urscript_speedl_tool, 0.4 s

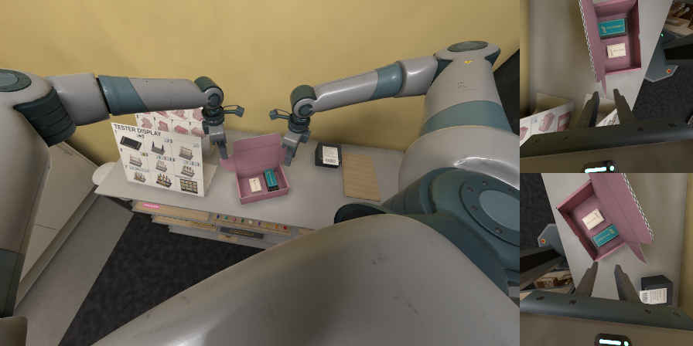R 123 566 429, -1 100 -2, 46 2 89, 40. L -146 551 450, 0 100 0, 22 0 -98, 34. Base. Head -26 57. Camera 1655, 0 84 54, 100 0 0

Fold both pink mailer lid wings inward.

speedl(in_tool([0.055, 0.146, -0.028, 0.03, -0.03, -1.20]), a=5) # right
rq_move(187) # right
speedl(in_tool([0.000, 0.000, 0.000, 0.00, 0.00, 0.00]), a=5) # left
rq_move(187) # left
set_base([0.000, 0.000, 0.000])
set_head([0.00, 0.00])
